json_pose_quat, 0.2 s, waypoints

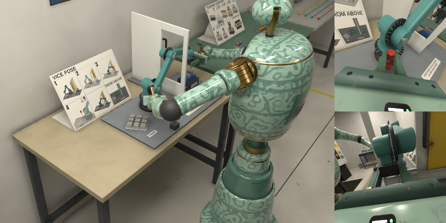R 549 -127 1029, -3 100 7, 100 3 0, 42. L 505 236 975, 65 -63 -42, -70 -72 -1, 20. Base. Camera -553 1464 2013, 51 -65 -57, -77 -63 4
{"right": {"position": [0.549, -0.127, 1.029], "rotation": [0.525, -0.474, -0.488, -0.511], "gripper": 0.042}, "left": {"position": [0.505, 0.236, 0.975], "rotation": [0.199, 0.781, -0.318, 0.499], "gripper": 0.020}, "base": [0.000, 0.000, 0.000]}

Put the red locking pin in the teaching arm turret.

{"right": {"rotation": [0.525, -0.475, -0.488, -0.510], "gripper": 0.032}, "left": {"position": [0.505, 0.236, 0.971], "rotation": [0.198, 0.781, -0.317, 0.499], "gripper": 0.000}}
